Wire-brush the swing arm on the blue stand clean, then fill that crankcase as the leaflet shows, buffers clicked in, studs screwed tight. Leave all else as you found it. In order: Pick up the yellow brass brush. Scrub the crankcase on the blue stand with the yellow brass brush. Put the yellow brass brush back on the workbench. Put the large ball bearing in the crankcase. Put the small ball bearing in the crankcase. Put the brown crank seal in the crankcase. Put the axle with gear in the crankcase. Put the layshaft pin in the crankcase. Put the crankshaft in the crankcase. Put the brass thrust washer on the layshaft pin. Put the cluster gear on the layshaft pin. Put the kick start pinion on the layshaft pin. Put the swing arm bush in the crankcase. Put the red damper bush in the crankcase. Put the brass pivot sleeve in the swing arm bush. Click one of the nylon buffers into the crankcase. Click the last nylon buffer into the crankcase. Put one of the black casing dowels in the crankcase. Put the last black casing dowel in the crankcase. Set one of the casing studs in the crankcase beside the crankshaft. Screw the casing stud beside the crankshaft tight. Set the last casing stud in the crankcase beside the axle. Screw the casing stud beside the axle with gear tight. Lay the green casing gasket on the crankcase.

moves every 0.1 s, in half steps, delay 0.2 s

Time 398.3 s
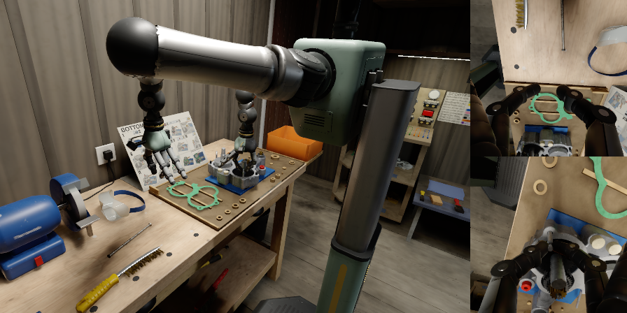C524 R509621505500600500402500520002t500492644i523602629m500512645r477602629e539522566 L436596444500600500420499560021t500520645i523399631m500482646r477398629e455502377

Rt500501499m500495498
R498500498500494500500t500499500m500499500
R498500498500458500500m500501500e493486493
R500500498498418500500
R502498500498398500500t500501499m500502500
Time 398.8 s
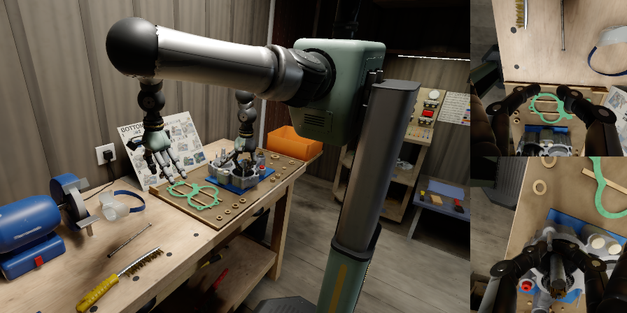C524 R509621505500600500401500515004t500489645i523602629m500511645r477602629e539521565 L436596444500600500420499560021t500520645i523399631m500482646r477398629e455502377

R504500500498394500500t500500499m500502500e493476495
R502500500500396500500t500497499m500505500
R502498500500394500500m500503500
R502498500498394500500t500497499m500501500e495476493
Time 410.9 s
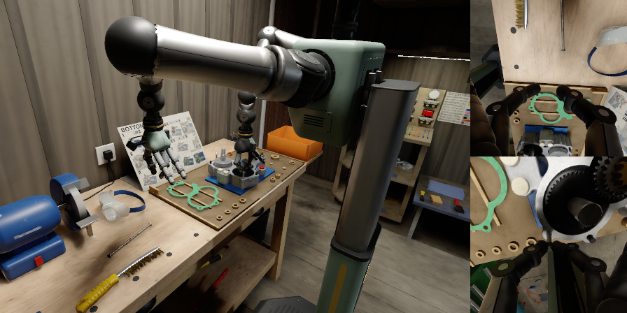C524 R508621505500600500573500568003t500491645i523602629m500511645r477602629e531494551 L436596444500600500420499560021t500520645i523399631m500482646r477398629e455501377

R506500501502598500500
R508500501500602500500
R508500501500598500500e506526517
R508502499502600500500e504524515
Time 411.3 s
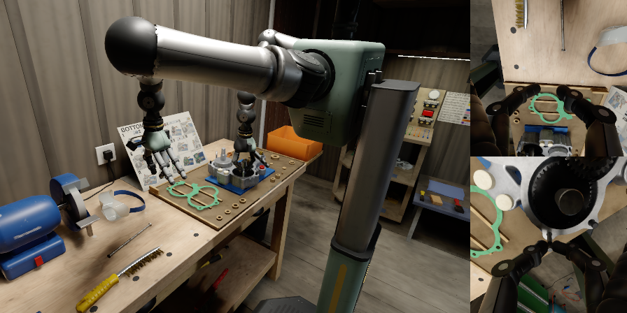C524 R508621505500600500597500526003t500491645i523602629m500511645r477602629e532498554 L436596444500600500420499560021t500520645i523399631m500482646r477398629e455501377

R506502499502600500500e504528515
R506500497500600500500
R506500497500598500500
R506502497500600500500e505526511
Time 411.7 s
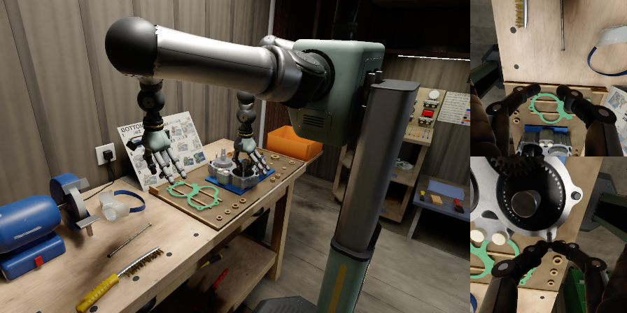C524 R508621505500600500588500453002t500491645i523602629m500511645r477602629e534503558 L436596444500600500420499560021t500520645i523399631m500482646r477398629e455501377

R504502497500598500500
R505500495500600502500
R503500494500602502500
R502502496500598500500e503524504
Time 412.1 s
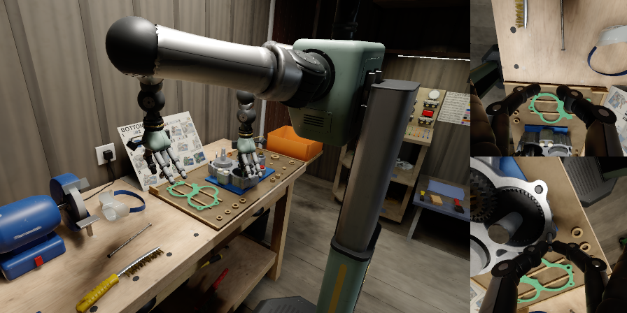C524 R509621506501600500535500406002t500491645i523602629m500511645r477602629e535508561 L436596445500600500420500560021t500520645i523399631m500482646r477398629e455501377

R502502496500598500500
R501500494500600500500
R500500496500602500500
R498500496500598502500
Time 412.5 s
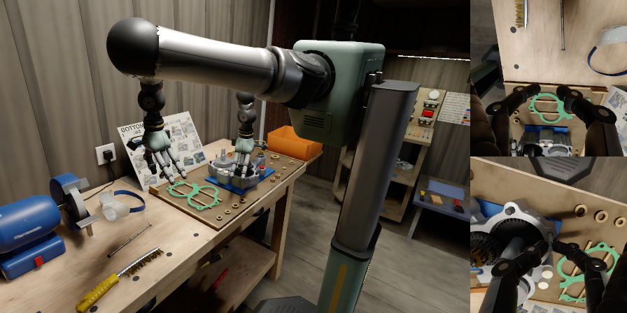C524 R509621505500600500462500408002t500491645i523602629m500511645r477602629e537514563 L436596445500600500420499560021t500520645i523399631m500482646r477398629e455502377

R498502496502602502500t500505497e503520504
R498502498502600502500t500506496
R498500498500602502500t500507495
R500500498500594502500t500510494
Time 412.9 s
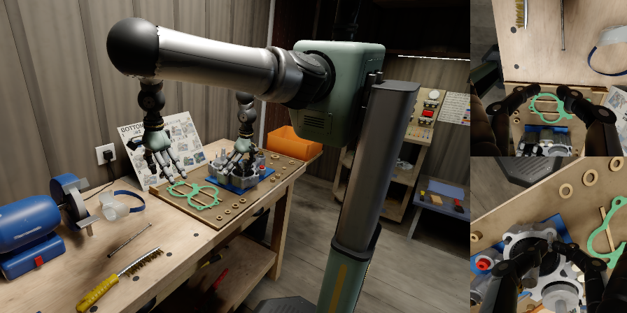C524 R509621505500600500409500458003t500491645i523602629m500511645r477602629e538519565 L436596445500600500420499560021t500520645i523399631m500482646r477398629e455502377

R500500498500560500500t500513494
R500500496500524500500t500512494
hold
hold
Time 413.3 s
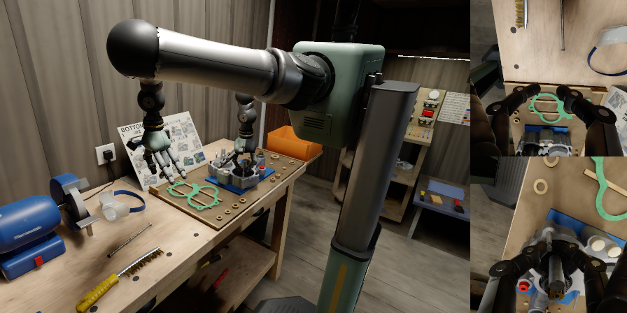C524 R509622505500600500402500519002t500491644i523602629m500511644r477602629e539524566 L436596445500600500420499560021t500520645i523399631m500482646r477398629e455502377

Rt500502500m500494498
R498498498500492502500t500501500m500498499e496490498
R498500498498458502500t500499500m500501500e489466491
R500502498498422500500
